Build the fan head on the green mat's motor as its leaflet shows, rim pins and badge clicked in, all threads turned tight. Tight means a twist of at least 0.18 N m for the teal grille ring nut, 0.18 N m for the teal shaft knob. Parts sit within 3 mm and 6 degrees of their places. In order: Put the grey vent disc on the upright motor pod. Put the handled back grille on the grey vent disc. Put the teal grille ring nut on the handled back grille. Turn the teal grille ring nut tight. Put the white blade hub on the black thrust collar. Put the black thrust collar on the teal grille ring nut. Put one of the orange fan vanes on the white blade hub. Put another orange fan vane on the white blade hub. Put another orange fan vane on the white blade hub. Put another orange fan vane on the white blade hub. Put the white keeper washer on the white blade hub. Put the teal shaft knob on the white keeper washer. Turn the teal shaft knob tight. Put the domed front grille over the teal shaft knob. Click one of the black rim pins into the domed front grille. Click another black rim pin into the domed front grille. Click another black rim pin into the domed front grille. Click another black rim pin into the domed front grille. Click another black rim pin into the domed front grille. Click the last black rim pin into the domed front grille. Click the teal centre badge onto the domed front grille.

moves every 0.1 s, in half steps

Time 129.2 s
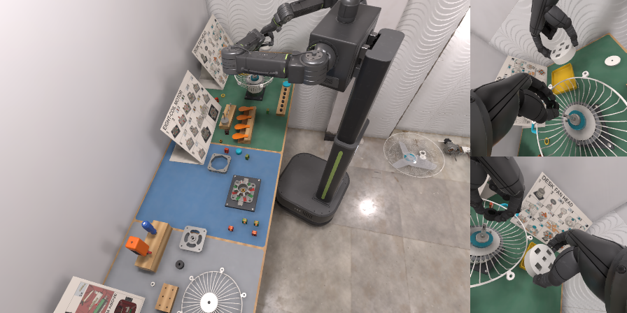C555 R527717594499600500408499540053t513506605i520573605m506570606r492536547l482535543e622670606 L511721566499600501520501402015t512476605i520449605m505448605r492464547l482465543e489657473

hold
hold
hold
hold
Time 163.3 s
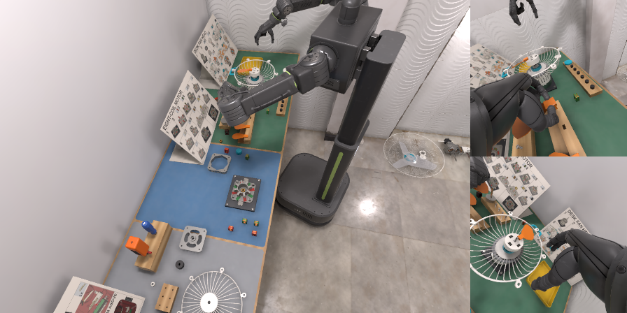C555 R525708583500600500400500497068t512499605i520580605m506579605r492534555l483532550e620666607 L500740505539592498484504401006t515474590i515450591m505462552r491464547l482465542e489668418

hold
hold
hold
B500500501
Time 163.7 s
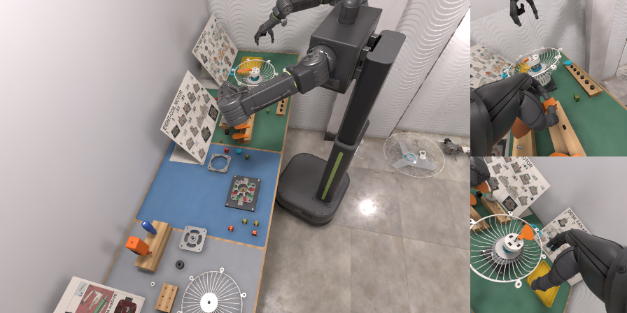C555 R525708583500600500400500497068t512499605i520580605m506579605r492534555l483532550e620666607 L500739505540592498484504401006t515474590i515450591m505462552r491464547l482465542e489668418

B498504509
B495511525
B492517541
B489522555
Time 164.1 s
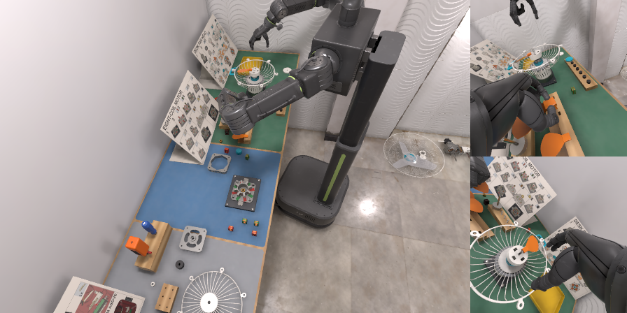C555 R516709571500600500401500488068t512499605i520580605m506579605r492534555l483532550e611666603 L497739491540592501493504400006t515474590i515450591m505462552r491464547l482465542e493668406

B487526563
B486528566
B487527564
B489524557
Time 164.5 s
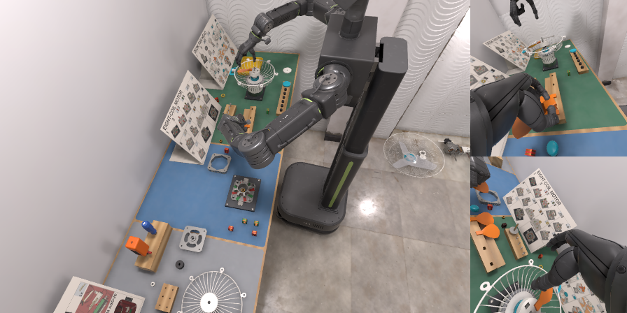C555 R498708538500600500405500469068t512499605i520580605m506579605r492534555l483532550e586666589 L496740456539592509512505401006t515474590i515450591m505462552r491464547l482465542e508668373

B491518545
B494511528
B498505511
hold
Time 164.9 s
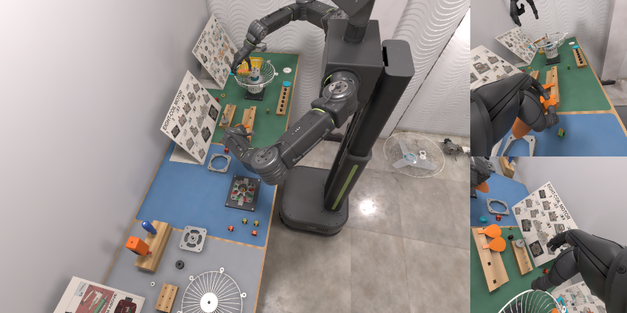C555 R494708526500600500407500463068t512499605i520580605m506579605r492534555l483532550e575666581 L497739444538592512519505402006t515474590i515450591m505462552r491464547l482465542e517668359

R502502506
hold
hold
hold
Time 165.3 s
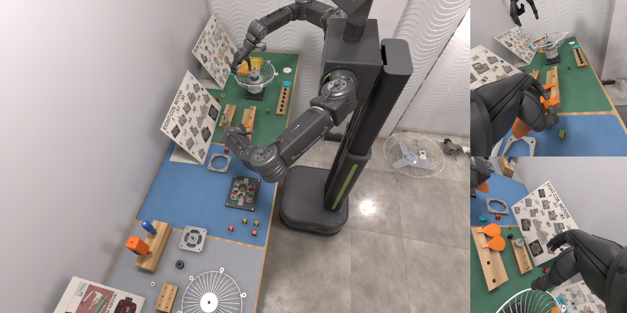C555 R493708526500600500407500463068t512499605i520580605m506579605r492534555l483532550e575666581 L497740444538592511519504402006t515474590i515450591m505462552r491464547l482465542e517668359

Ri500501500m500499500
Rt500498500i498503500m499486497
Rt500494500i495507500m498470485
Rt501492499i494508499m499461466
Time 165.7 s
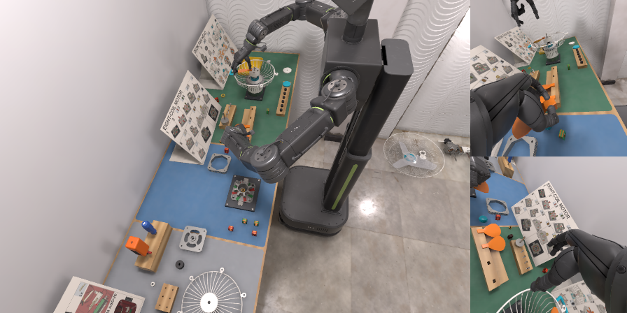C555 R493708526500600500407500463064t512495604i517585605m504558597r492534555l483532550e575666581 L497740444538592511519504402006t515474590i515450591m505462552r491464547l482465542e517668359

Rt501493499i495506499m501472462
Rm501486472
hold
Rm500499496
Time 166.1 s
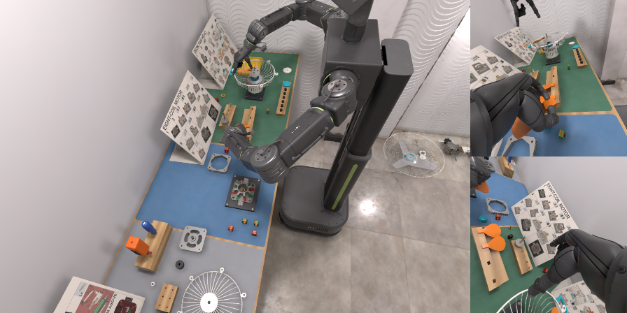C555 R494708526500600500407500463059t513490603i513587604m505536563r492534555l483532550e575666581 L497739444538592511519504402006t515474590i515450591m505462552r491464547l482465542e517668359

Ri500499500
R503506495500496500500t500505501i500494501
R503516487500490500500t500509500i500489494
R503532474500480500500t499512495i499490491
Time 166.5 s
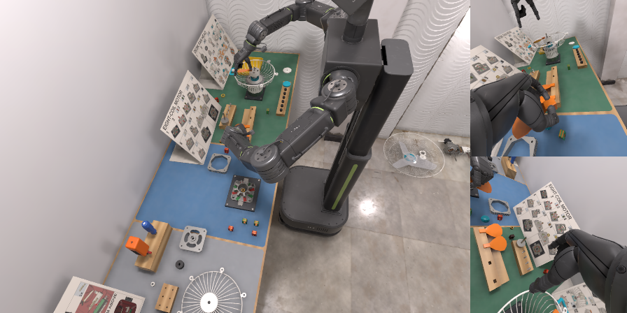C555 R494709526500600500408500461052t513494604i513580606m505537563r492534555l483532550e575667581 L497739444538592511519504402006t515474590i515450591m505462552r491464547l482465542e517668359

R506548461498472499500t500513488i500493488
R507562450498464499500t500511487i500493489
R505570445498458499500t501511491i501490494
R507572442498456499500t501511496i501489497
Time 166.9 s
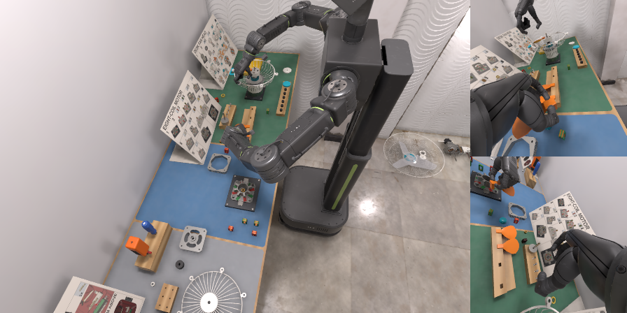C555 R494721517501600499419500441028t513511592i513566592m505537563r492534555l483532550e571671579 L497740444538592511519504402006t515474590i515450591m505462552r491464547l482465542e517668359

R506574440496456499500t501511498i501493499
R506574440496456499500t500505499i500495500
R507574442496456499500i501496500
R507574442498456501500i500497500
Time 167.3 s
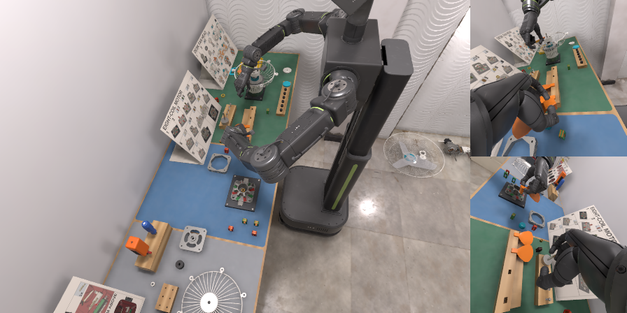C555 R495734507503600497437500422017t514518590i514559592m505537563r492534555l483532550e565678574 L497740444538592511519504402006t515474590i515450591m505462552r491464547l482465542e517668359

R507574442498456501500t500501500
R506574440498456501500t501502500
R507574442498456499500t500502500i500497499m500500499l500500499
R507574442498456499500t500502500i500499500m501500500l500501500e458538445
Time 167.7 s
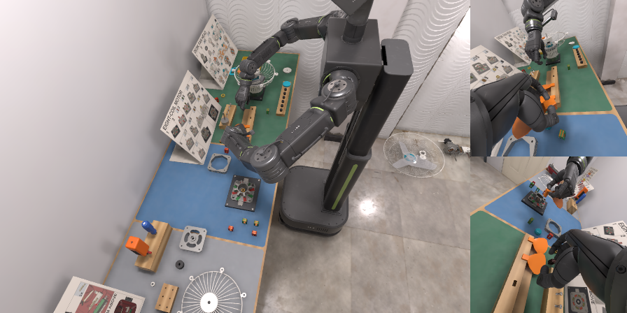C555 R496747497504600497460499408014t514520590i514557591m505537562r492534555l482532550e559685566 L497740444538592511519504402006t515474590i515450591m505462552r491464547l482465542e517668359

R507576442496456499500t500503499i501497499m500500499e458540439
R507580450498462501500t500501500i500501500m500500501
R506584461498470501500
R506578476500482500500l500499500
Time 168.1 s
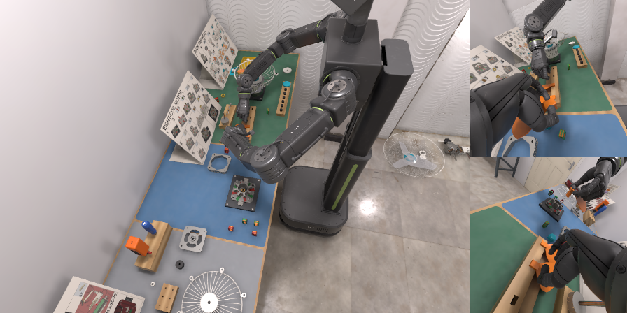C555 R496761489506600496481497402013t514521590i514557591m505537563r492534555l482533550e553692556 L497740444538592511519504402006t515474590i515450591m505462552r491464547l482465542e517668359

R503562487
R503540495
hold
hold
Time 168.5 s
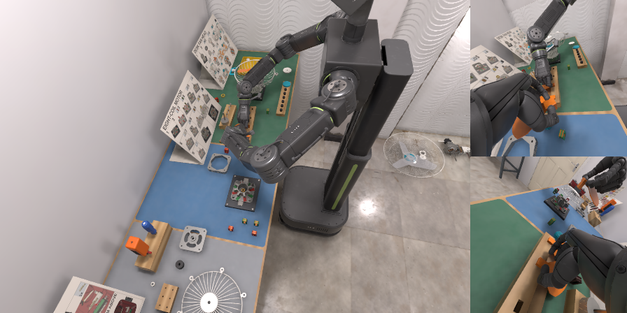C555 R496768487506600496483497402013t514521590i514557591m505537563r492534555l482532550e552697551 L497740444538592512519504402006t515474590i515450591m505462552r491464547l482465542e517668359

hold
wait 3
R501498504
hold
hold
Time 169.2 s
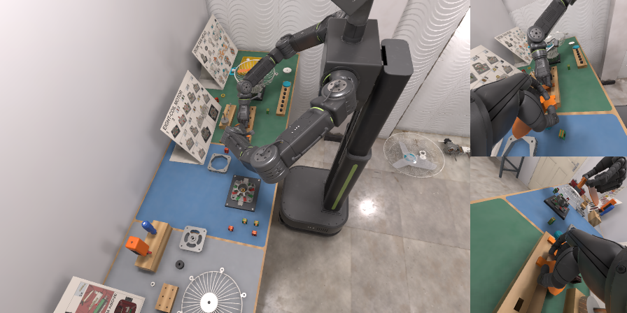C555 R496768488506600497483498402013t514521590i514557591m505537563r492534555l482532550e552697551 L497740444538592512519504402006t515474590i515450591m505462552r491464547l482465542e517668359

hold
R502500501
R502508501498500501500
R502516501
R502520501
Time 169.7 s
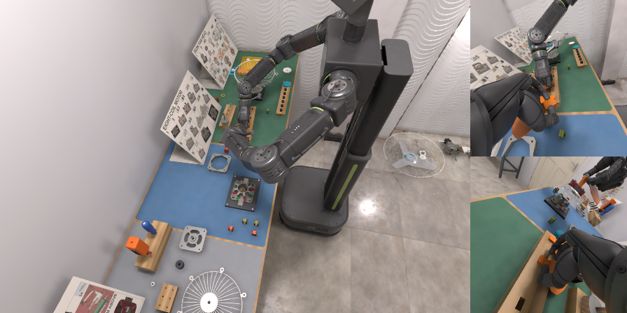C555 R496769488506600496483497402013t514521590i514557591m505537563r492534555l482532550e552697551 L497740444538592512519504402006t515474590i515450591m505462552r491464547l482465542e517668359

R502520501
R502518499
R504514499
hold
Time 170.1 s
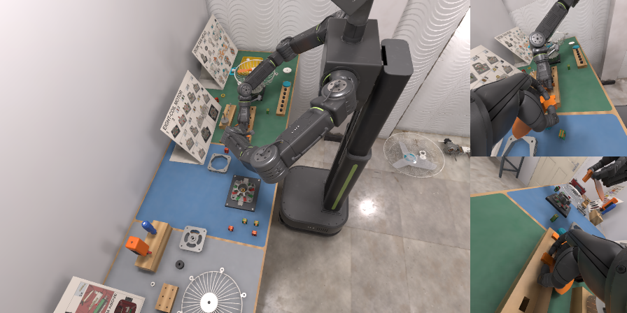C555 R496773488506600496483497402013t514521590i514557591m505537563r492534555l482532550e553699549 L497740444538592512519504402006t515474590i515450591m505462552r491464547l482465542e517668359

hold
hold
Rt500505500i500495500
hold
Rt501504500
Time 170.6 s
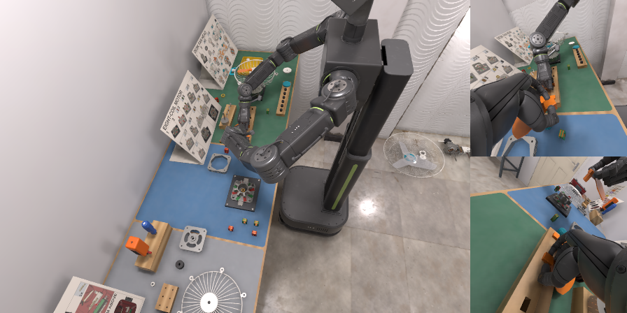C555 R496773488506600496483497402010t514523590i514555591m505537563r492534555l482532550e553699549 L497740444538592512519504402006t515474590i515450591m505462552r491464547l482465542e517668359

Rt501502500i501495500
Ri500501500
Rt500502500i500501500 Lt500492497
Rt500503500
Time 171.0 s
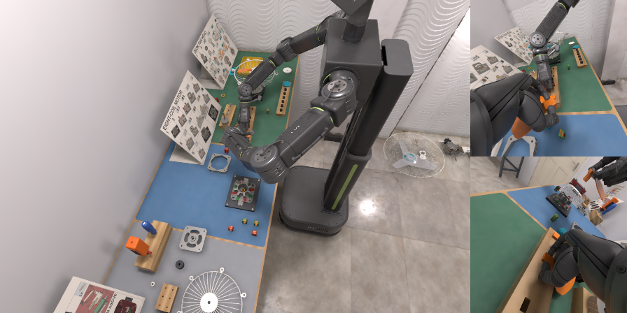C555 R496773488506600496483497402006t515526591i515554592m505537563r492534555l482532550e553699549 L497740444538592512519504402006t515474590i515450591m505462552r491464547l482465542e517668359

Rt500503500
Rt500499500i500499500
Rt500501498i500495498m500500499l500501499
Rt500504497i501492497m500500497r500500498l500500498
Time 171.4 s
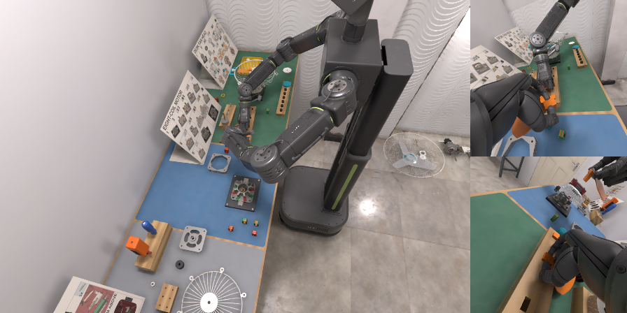C555 R496773488506600496483497402006t515527590i515554592m505537563r492534555l482533550e553699549 L497740444538592512519504402006t515474590i515450591m505462552r491464547l482465542e517668359

Rt501507496i502492496l501500498
Ri501493497m500500497r500500497l501500498
Rt501508497i501493497m500500497l501500498
Rr500500498
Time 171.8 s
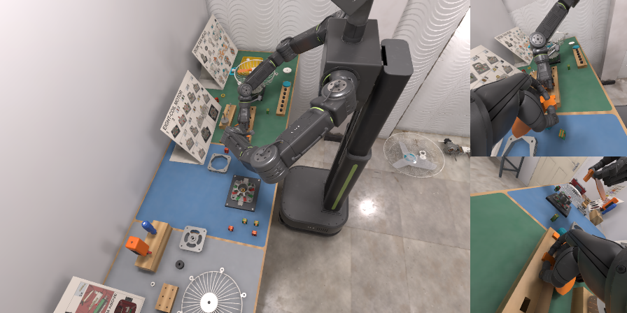C555 R496773488506600496483497402004t515528590i515552591m505537559r492534552l483533547e553699549 L497740444538592512519504402006t515474590i515450591m505462552r491464547l482465542e517668359

Rm500500497r500500498l500500498
Rt501507497r500500498l500500498
hold
Rm500500498r500500498l500500498
R502490501
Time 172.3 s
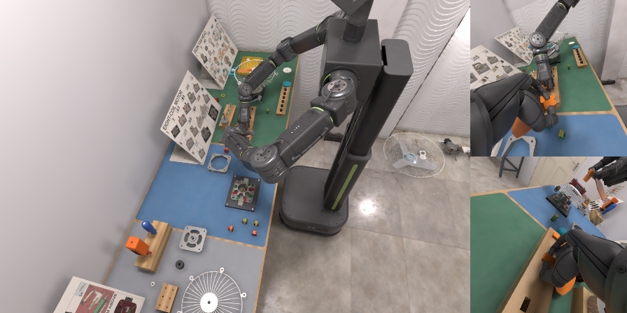C555 R496773488506600496483497402004t515528590i515552591m505537555r492533550l482533545e553699549 L497740444538592512519504402006t515474590i515450591m505462552r491464547l482465542e517668359

R502478501
R502468499m500501498r500501499l500501499
R502458501
R502438508500504500500t501508497i502492496e498468530
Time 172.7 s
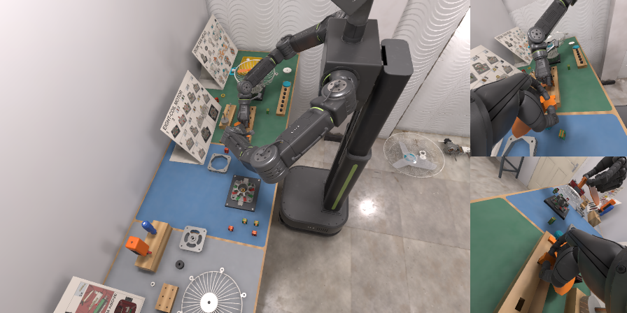C555 R496767488505600496483497402005t515528590i515552591m505538553r492534548l482534543e553697551 L497740444538592512519504402006t515474590i515450591m505462552r491464547l482465542e517668359

R505420517500508500500e505458546
R509408539500520500500r499501499l500501499e520448565
R515406560500532500500
R518408578500542500500
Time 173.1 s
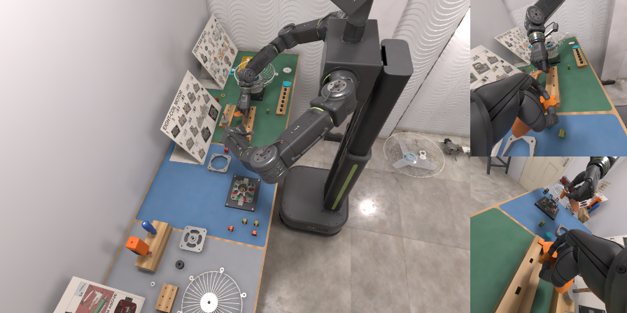C555 R497754493505600496473497404004t515528590i516552591m505538553r492535548l482535543e556689561 L497740444538592512519504402006t515474590i515450591m505462552r491464547l482465542e517668359

R518410586498548501500
R518414588498548501500
R517414589498550501500
R518416588500550500500
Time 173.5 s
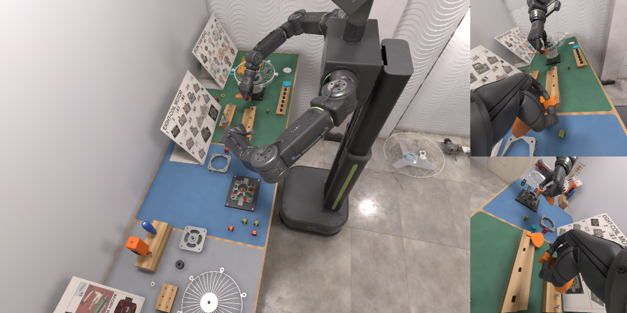C555 R500737510502600494444496417004t515528590i516552591m505538553r491535547l482535543e568680574 L497739444538592512519504402006t515474590i515450591m505462552r491464547l482465542e517668359

R518418588500550500500
R518428588500548500500
R518438588500548500500
R517452589500548500500
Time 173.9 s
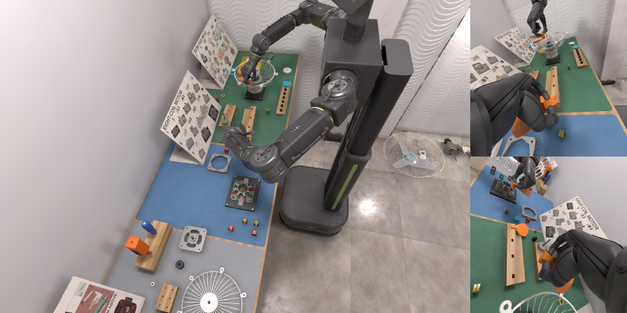C555 R503727523500600494425496434004t515528590i516552591m505538553r491535547l482535543e581671582 L497739444538592512519504402006t515474590i515450591m505462552r491464547l482465542e517668359

R517464589500548500500
R517478589502550499500
R518488588502550499500
R518498588502550499500
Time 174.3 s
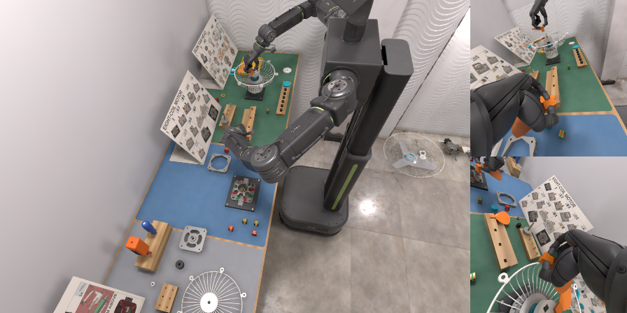C555 R505722541499600494407497462004t515528590i516552591m505538553r491535547l482535543e592665585 L497739444538592512519504402006t515474590i515450591m505462552r491464547l482465542e517668359

R518506588502548499500
R518512586502548501500
R518514586502548501500
R518514586502548501500
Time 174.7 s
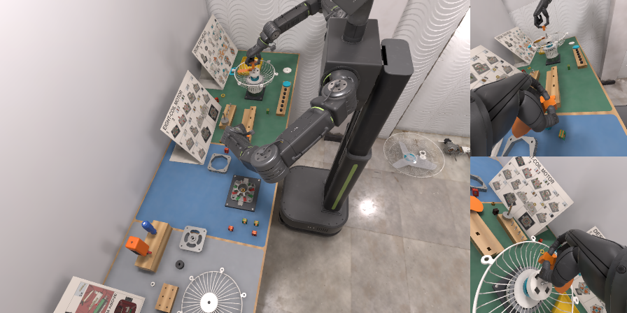C555 R508724556497600496401497490004t515528590i516552591m505538553r491535547l482535543e600661586 L497739444538592511519504402006t515474590i515450591m505462552r491464547l482465542e517668359

R518518586500548500500
R516528579500544500500
R514540565502538499500
R510546545502526499500
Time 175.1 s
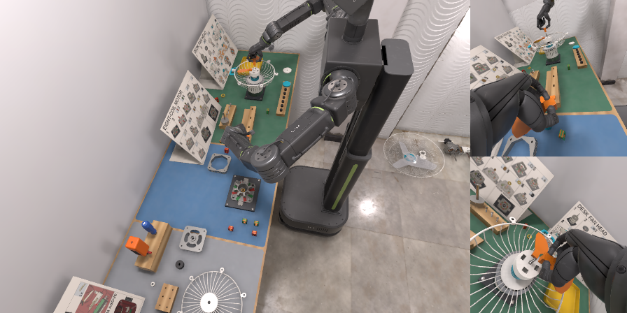C555 R510729569496600496401497515004t515528590i516552591m505538553r491535547l482535543e603660586 L497739444538592511519504402006t515474590i515450591m505462552r491464547l482465542e517668359

R506546523
R505532509502506501500
hold
hold
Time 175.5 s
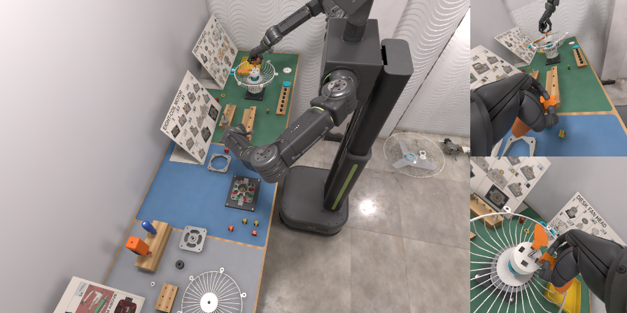C555 R511735571496600497402496519004t515528590i516552591m505538553r491535547l482535543e603662586 L497740444538592511519504402006t515474590i515450591m505462552r491464547l482465542e517668359

R503500497500500500500
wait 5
R501498498
hold
hold
R501500496501500498500
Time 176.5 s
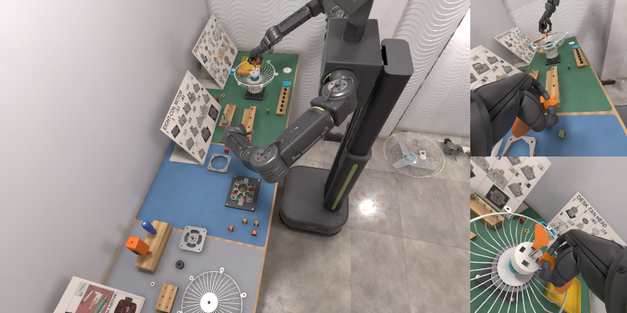C555 R511735571496600497402496519004t515528590i516552591m505538553r491535547l482535543e603662586 L497739444538592511519504402006t515474590i515450591m505462552r491464547l482465542e517668359

R500502494504502493500
R498504494507502490500
R499504496507502490500
R499506496
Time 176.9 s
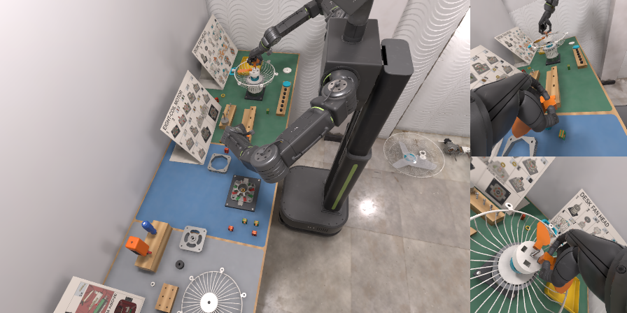C555 R510736571501600501402501520004t515528590i516552591m505538553r491535547l482535543e601663586 L497740444538592511519504402006t515474590i515450591m505462552r491464547l482465542e517668359

R501508498
R501510498
R504512499
R501512498
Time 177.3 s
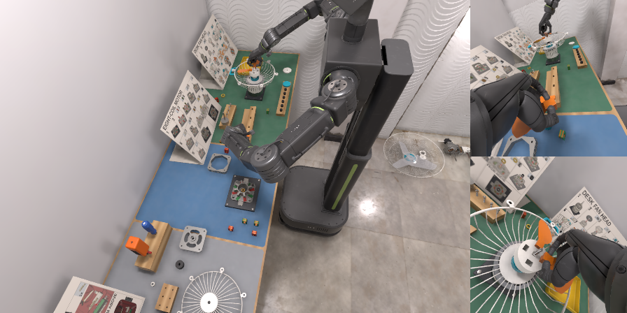C555 R510738570502600501402502520004t515528590i516552591m505538553r491535547l482535543e600664585 L497739444538592511519504402006t515474590i515450591m505462552r491464547l482465542e517668359

R501512498
R501512498
R504510499e492498500
R503508497
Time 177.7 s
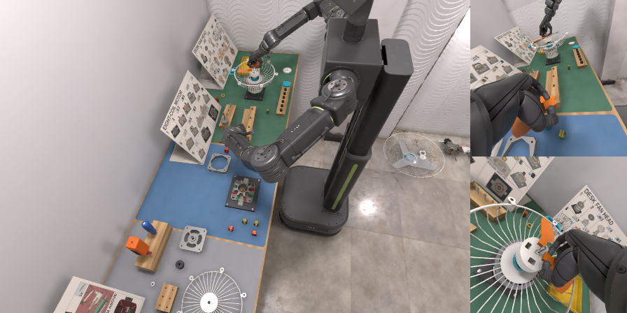C555 R510740570502600501402502520004t515528590i516552591m505538553r491535547l482535543e599665585 L497739444538592511519504402006t515474590i515450591m505462552r491464547l482465542e517668359

R501502498
hold
R501498498
hold
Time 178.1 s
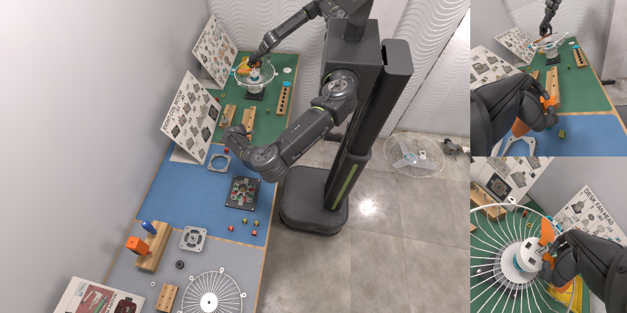C555 R510740570502600501402502520004t515528590i516552591m505538553r491535547l482535543e599664585 L497739444538592511519504402006t515474590i515450591m505462552r491464547l482465542e517668359

hold
Rt502507497r500501499
hold
hold
hold
